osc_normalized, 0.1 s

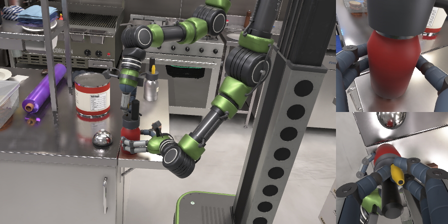R 470 215 161, 6 -13 -99, -7 -99 12, 0, tips 0 -8 143, 12 11 147, -12 4 144. L 450 220 57, 88 -45 -17, -46 -89 0, 57, tips 0 38 145, 12 -36 146, -12 -36 146. Base. Camera 330 1110 652, 0 -88 -48, -99 -5 9

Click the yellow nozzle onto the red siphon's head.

[-0.003, 0.000, -0.001, -0.011, -0.010, 0.000, 1.00, 0.000, 0.000, 0.000, 0.000, 0.000, 0.000, 0.000, 0.000, 0.000, 0.000, 0.000, 0.000, 0.000, 0.000, 0.000, 0.33, 0.000, 0.000, 0.000, 0.000, 0.000, 0.000, 0.000, 0.000, 0.000, 0.000, 0.000, 0.000]
